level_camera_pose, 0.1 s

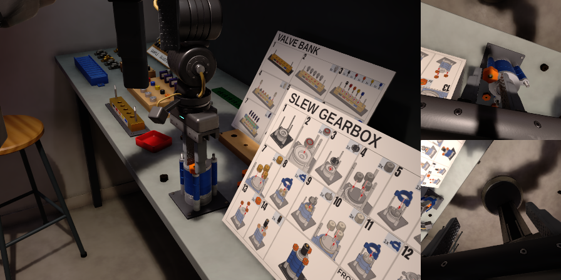R -56 123 424, 0 100 0, -16 0 -99, 110. L -37 448 773, 0 100 0, -53 0 85, 31. Camera 567, -1 46 89, 100 1 0
R486531356500600500484500401110 L491612443500600500447500585031

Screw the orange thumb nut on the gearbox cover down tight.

L491612443500600500438500579031
